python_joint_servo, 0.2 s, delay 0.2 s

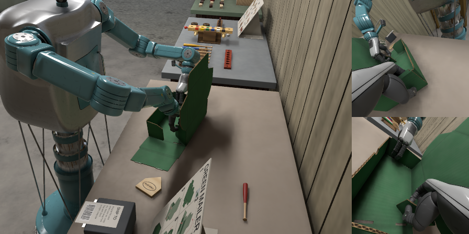R joints 85 17 -111 90 50 -36 43, 485 31 42, 2 -2 -100, 60 80 0, 0, tips 18 35 107, 19 49 108, 6 45 62. L joints 34 41 -28 88 80 -86 -72, 445 265 37, 0 6 -100, 5 100 6, 7, tips 17 -43 120, 21 -63 125, 4 -68 123. Torso joints 306. Base. Camera 685 -1021 777, -17 83 -53, 98 22 3
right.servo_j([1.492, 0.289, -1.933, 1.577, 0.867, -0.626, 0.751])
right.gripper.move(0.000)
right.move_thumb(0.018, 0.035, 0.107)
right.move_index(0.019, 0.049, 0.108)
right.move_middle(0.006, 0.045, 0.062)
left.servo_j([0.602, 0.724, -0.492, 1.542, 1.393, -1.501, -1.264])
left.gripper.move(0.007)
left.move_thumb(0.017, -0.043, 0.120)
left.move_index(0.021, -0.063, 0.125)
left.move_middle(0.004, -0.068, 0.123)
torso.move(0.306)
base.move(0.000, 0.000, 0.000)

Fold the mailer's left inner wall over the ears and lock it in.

right.servo_j([1.487, 0.281, -1.936, 1.573, 0.868, -0.620, 0.748])
right.move_thumb(0.018, 0.052, 0.098)
right.move_index(0.023, 0.034, 0.095)
left.servo_j([0.604, 0.720, -0.491, 1.540, 1.402, -1.500, -1.265])
left.gripper.move(0.000)
left.move_thumb(0.018, -0.068, 0.108)
left.move_index(0.020, -0.034, 0.112)
left.move_middle(0.004, -0.063, 0.122)
